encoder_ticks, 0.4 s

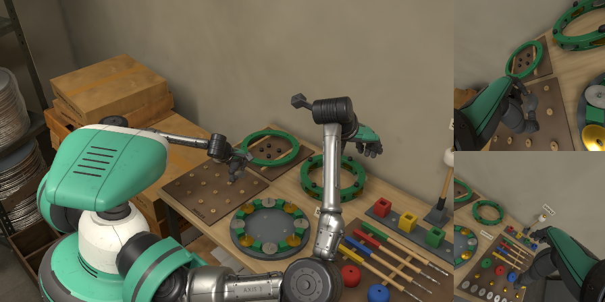R joints 132 59 -75 89 -94 98 -151, 536 -307 418, 0 0 -100, 100 0 0, 96, tips 15 -12 123, 21 106 124, 4 106 125, -13 107 122, -28 104 102. L joints 99 43 -92 101 49 -80 83, 607 156 66, 0 0 -100, -94 -34 0, 23, tips 16 -20 106, 17 -73 108, 6 -44 69, -10 -41 61, -22 -40 55. Torso joints 173. Base. Camera -223 -769 1107, 52 61 -60, 73 -68 -6
3547,2716,1198,3061,977,3168,336,96,15,-12,123,21,106,124,4,106,125,-13,107,122,-28,104,102,3171,2534,1000,3197,2609,1140,2992,23,16,-20,106,17,-73,108,6,-44,69,-10,-41,61,-22,-40,55,173,0,0,2048

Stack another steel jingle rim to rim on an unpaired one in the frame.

3548,2717,1198,3061,977,3169,335,96,15,-12,123,21,106,124,4,106,125,-13,107,122,-28,104,102,3168,2410,998,3240,2601,1033,3120,21,16,-21,106,17,-70,107,6,-44,68,-10,-41,61,-21,-40,54,173,0,0,2048
